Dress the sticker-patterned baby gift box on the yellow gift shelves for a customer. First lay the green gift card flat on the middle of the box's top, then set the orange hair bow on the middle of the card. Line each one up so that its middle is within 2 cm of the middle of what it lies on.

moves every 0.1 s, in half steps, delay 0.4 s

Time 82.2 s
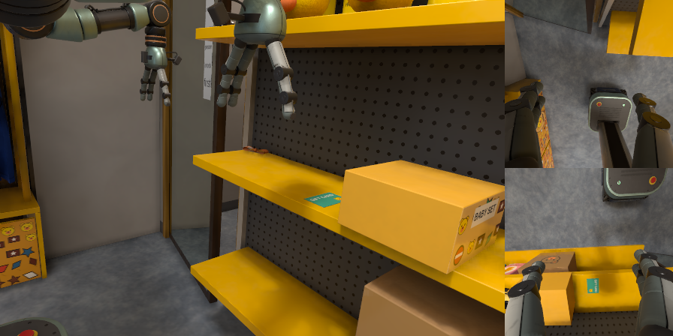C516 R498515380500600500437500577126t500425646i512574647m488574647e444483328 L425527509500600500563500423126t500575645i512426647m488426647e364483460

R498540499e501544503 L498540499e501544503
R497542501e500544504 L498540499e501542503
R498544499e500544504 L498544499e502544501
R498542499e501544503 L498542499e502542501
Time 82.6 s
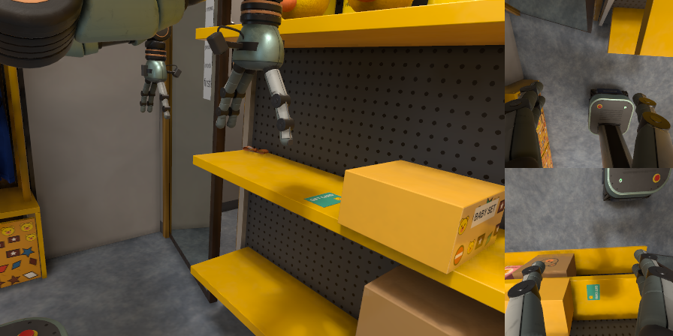C516 R498524380500600500437500577126t500425646i512574647m488574647e444492328 L425537509500600500563500423126t500575645i512426647m488426647e364492460

R498540499e501544503 L498542499e501544503
R498538499e501544503 L498538499e501542503
R498542499e501544503 L497542501e501542503
R498542499e501544503 L497544501e501542503
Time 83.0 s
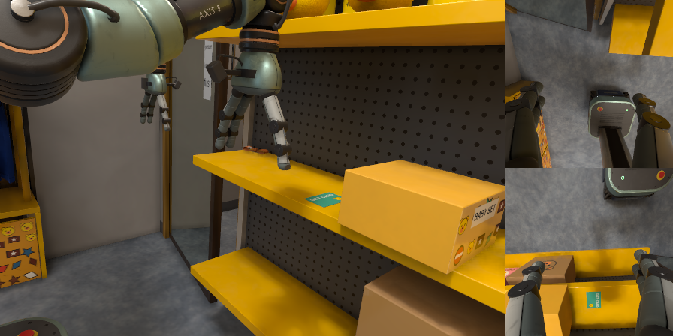C516 R498533380500600500437500577126t500425646i512574647m488574647e444501328 L425546509500600500563500423126t500575645i512426647m488426647e364501460

R498540499e501544503 L498542499e502542501
R498542499e501544503 L498542499e502542501
R498542499e501544503 L498542499e502544501
R498542499e499544502 L498542499e502542501
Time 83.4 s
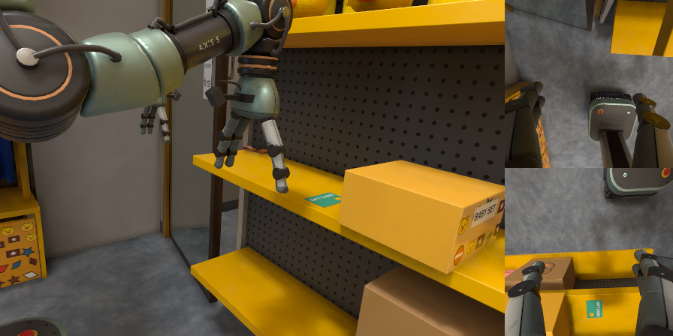C516 R498542380500600500437500577126t500425646i512574647m488574647e444510328 L425555509500600500563500423126t500575645i512426647m488426647e364510460

R498540499e501544503 L498540499e502542501
R498542499e501546503 L498542499e502544501
R498542499e501546503 L500542500e502544501
R498542499e501544503 L500542500e502542501
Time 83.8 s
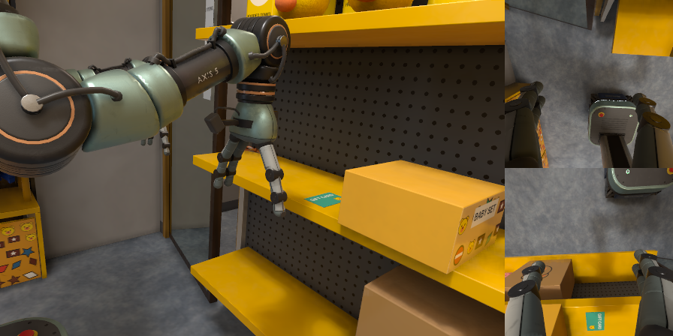C516 R498551380500600500437500577126t500425646i512574647m488574647e444519328 L425564509500600500563500423126t500575645i512426647m488426647e364519460

R498542499e501544503 L498542499e502544501
R498542499e500546504 L498544499e500544500
R500542500e500546504 L498544499e502544501
R498542499e501546503 L498542499e502544501
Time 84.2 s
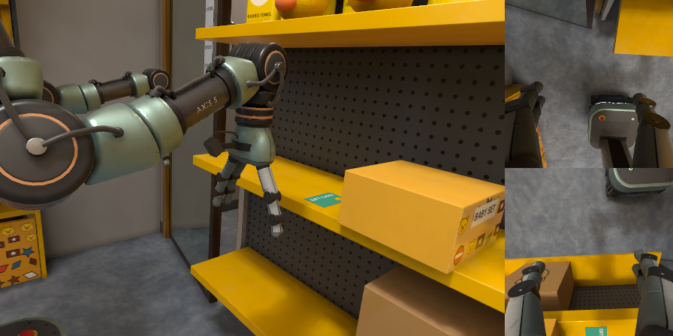C516 R498560380500600500437500577126t500425646i512574647m488574647e444528328 L425572509500600500563500423126t500575645i512426647m488426647e364528460

R497544501e499546502 L498542499e502544501
R498542499e499544502 L500540500e502542501
R498544499e499544502 L498544499e502544501
R498542499e501544503 L498542499e502544501
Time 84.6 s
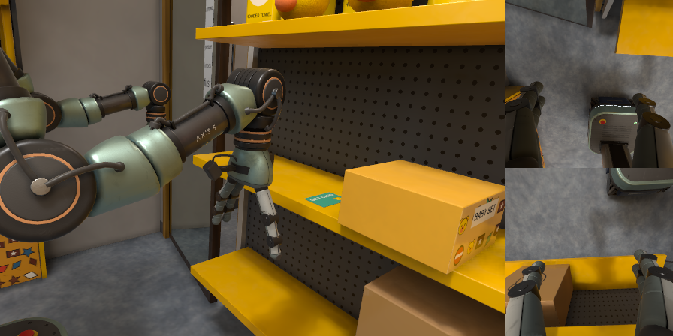C516 R498569380500600500437500577126t500425646i512574647m488574647e444538328 L425582509500600500563500423126t500575645i512426647m488426647e364537460

R498538499e503544503 L498540499e501544503
R500530500e505542503 L499532502e503542503
R500522500e505534503 L499522502e503534503
R498516499e501524503 L498516499e502522501
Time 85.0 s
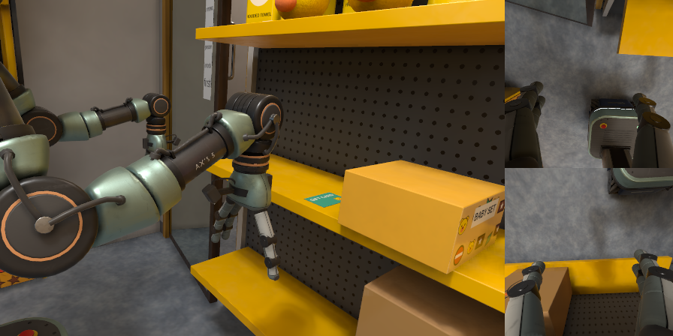C516 R498578380500600500437500577126t500425646i512574647m488574647e444547328 L425591509500600500563500423126t500575645i512426647m488426647e364546460

R498510499e499512502 L498510499e500510500
hold
hold
hold
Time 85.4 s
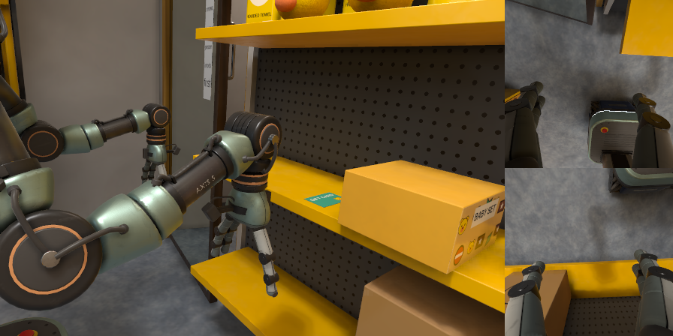C516 R498585380500600500437500577126t500425646i512574647m488574647e445554328 L425597509500600500563500423126t500575645i512426647m488426647e364553460

R504488506510514498500t500505500i500495500m500495500
R512476512520530494500t500512500i500488500m500488500
R519466515530544492500
R520462518536552493500t500510499i500490499m500490499
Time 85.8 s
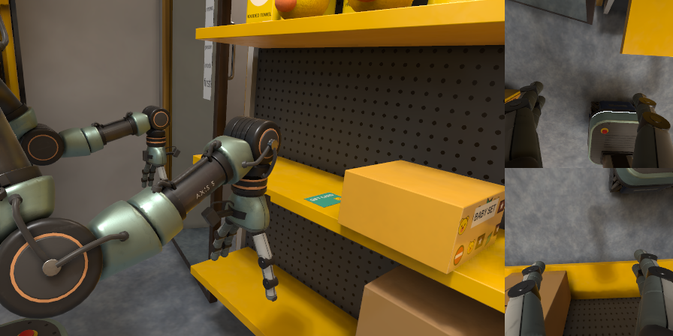C516 R498585380500600500437500577126t500425646i512574647m488574647e445554328 L424598509500600500563500423126t500575645i512426647m488426647e364554460

R520458523541556492500t500507500i500489500m500489500
R522458523541558492500t500506500i500489500m500489500 L500498500
R521456525544560491500t500506500i500488500m500488500
R521456525544560491500t500506500i500489500m500489500
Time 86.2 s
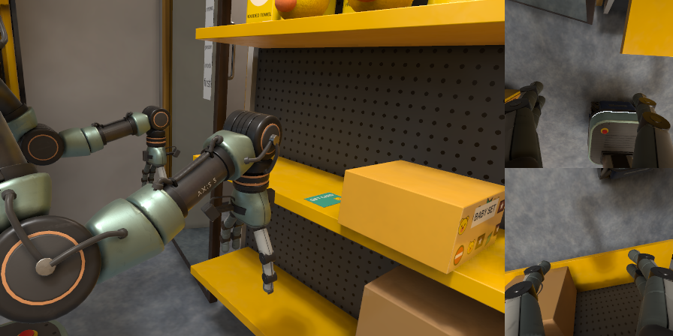C516 R501581383506599515456489589109t500436646i512562647m488562647e448549317 L424598509500600500563500423126t500575645i512426647m488426647e364554460

R521458525542558491500t500507500i500488500m500488500
R521458525542558491500t500508500i500488500m500488500
R521458525542558491500t500509500i500495500m500495500
R521458525541558492500t500509500i500495500m500495500
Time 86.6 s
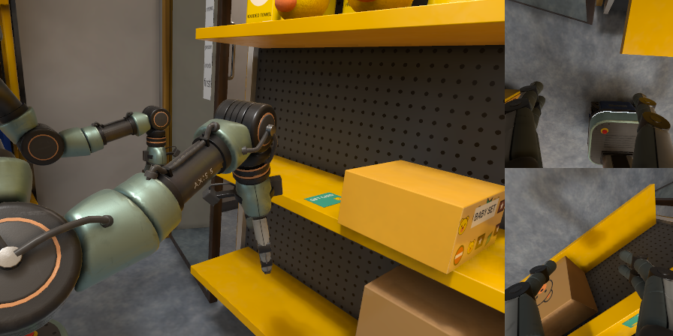C516 R506572389522590537493464593088t500444646i512549647m488549647e450541303 L425598509500600500563500423126t500575645i512426647m488426647e364554460

R521460527539558492500t500509500
R522458528540558490500t500504500i500499500m500499500
R522460528540558490500t500505499i500493499m500493499
R522464528537554491500t500503500i500499500m500499500
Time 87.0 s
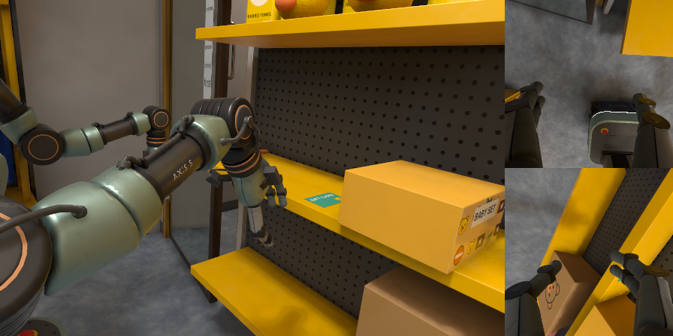C516 R511563394545576548525438575067t500453646i512538647m488538647e446542301 L425598509500600500563500423126t500575645i512426647m488426647e364554460

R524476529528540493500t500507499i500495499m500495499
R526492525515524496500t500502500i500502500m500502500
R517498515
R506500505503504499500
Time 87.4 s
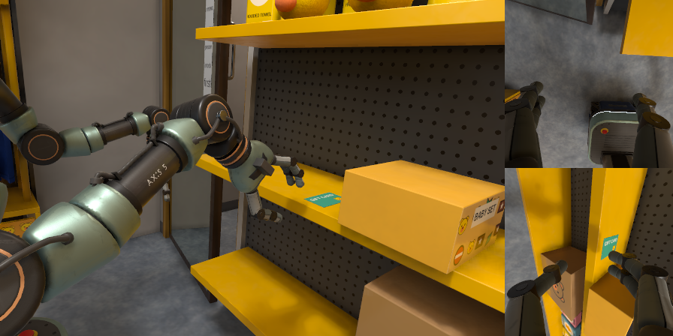C516 R517555400568559543544420540056t500460645i512534646m488534646e435556318 L425598509500600500563500423126t500575645i512426647m488426647e364554460

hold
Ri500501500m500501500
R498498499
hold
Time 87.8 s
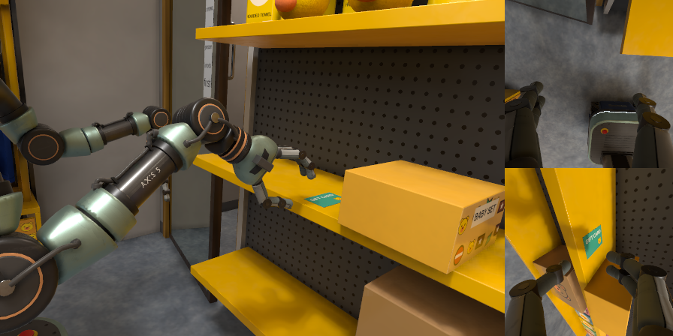C516 R522553404576553538547415524053t500464645i512535646m488535646e431560329 L425598509500600500563500423126t500575645i512426647m488426647e364554460

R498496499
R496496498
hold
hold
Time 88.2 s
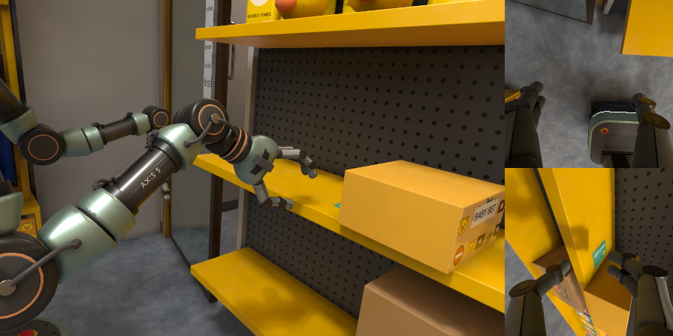C516 R522553404576553538547415524055t500463645i512535646m488535646e431560329 L425598509500600500563500423126t500575645i512426647m488426647e364554460

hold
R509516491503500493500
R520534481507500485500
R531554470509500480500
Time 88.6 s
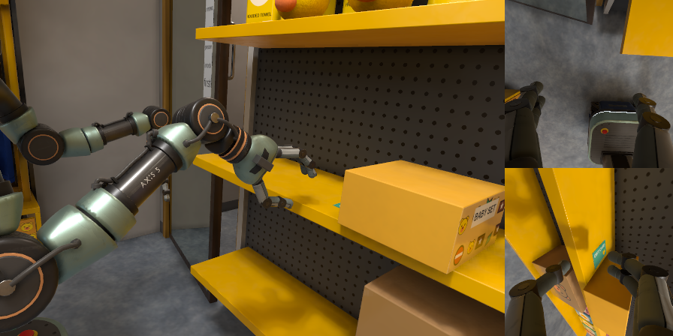C516 R521553404576553538547415524055t500463645i512535646m488535646e431560329 L425598509500600500563500423126t500575645i512426647m488426647e364554460

R536554470513498477500
R543550482511498481500
R551532499507500485500
R558516518
